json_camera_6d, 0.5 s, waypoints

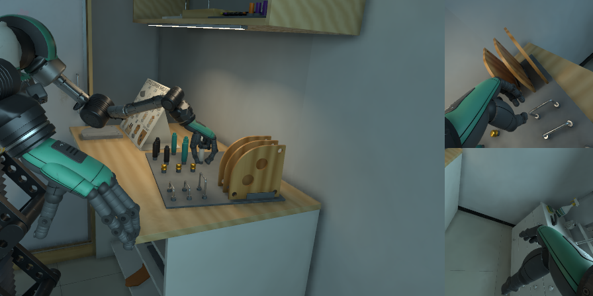R -185 114 499, -8 95 29, 99 5 12, 96, tips 15 -12 123, 21 106 124, 4 106 125, -13 107 122, -28 104 102. L -64 38 1194, -9 95 30, -95 1 -32, 19, tips 15 -30 124, 24 -64 126, 6 -64 125, -10 -40 66, -21 -39 60. Base. Camera 1303, 8 -95 -29
{"right": {"position": [-0.185, 0.114, 0.499], "rotation": [-0.099, -0.295, 0.950, 0.992, 0.051, 0.119], "gripper": 0.096, "thumb": [0.015, -0.012, 0.123], "index": [0.021, 0.106, 0.124], "middle": [0.004, 0.106, 0.125], "ring": [-0.013, 0.107, 0.122], "little": [-0.028, 0.104, 0.102]}, "left": {"position": [-0.064, 0.038, 1.194], "rotation": [0.309, 0.310, -0.899, -0.947, 0.014, -0.321], "gripper": 0.019, "thumb": [0.015, -0.030, 0.124], "index": [0.024, -0.064, 0.126], "middle": [0.006, -0.064, 0.125], "ring": [-0.010, -0.040, 0.066], "little": [-0.021, -0.039, 0.060]}, "base": [0.000, 0.000, 0.000]}

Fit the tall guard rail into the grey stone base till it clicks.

{"right": {"position": [-0.185, 0.114, 0.499], "rotation": [-0.099, -0.295, 0.950, 0.992, 0.051, 0.119], "gripper": 0.096, "thumb": [0.015, -0.012, 0.123], "index": [0.021, 0.106, 0.124], "middle": [0.004, 0.106, 0.125], "ring": [-0.013, 0.107, 0.122], "little": [-0.028, 0.104, 0.102]}, "left": {"position": [-0.060, 0.080, 1.179], "rotation": [0.310, 0.300, -0.902, -0.947, 0.020, -0.319], "gripper": 0.019, "thumb": [0.015, -0.030, 0.124], "index": [0.024, -0.064, 0.125], "middle": [0.006, -0.064, 0.125], "ring": [-0.010, -0.040, 0.066], "little": [-0.021, -0.039, 0.059]}, "base": [0.000, 0.000, 0.000]}
